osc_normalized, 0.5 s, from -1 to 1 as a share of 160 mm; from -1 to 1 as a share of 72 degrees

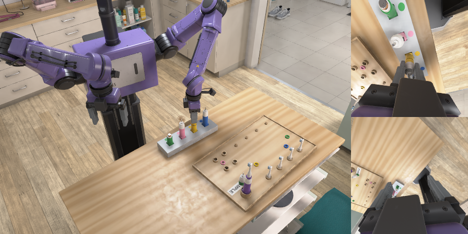R 475 -159 366, 0 0 -100, -57 -82 0, 94. L 357 233 111, 0 0 -100, -92 40 0, 25. Base. Camera 1244 -270 1004, -69 32 -65, 46 89 -5

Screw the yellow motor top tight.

[0.000, 0.000, 0.000, 0.000, 0.000, 0.000, -1.00, 0.000, 0.000, 0.000, 0.001, 0.000, -0.653, 1.00, 0.000, 0.000, 0.000]
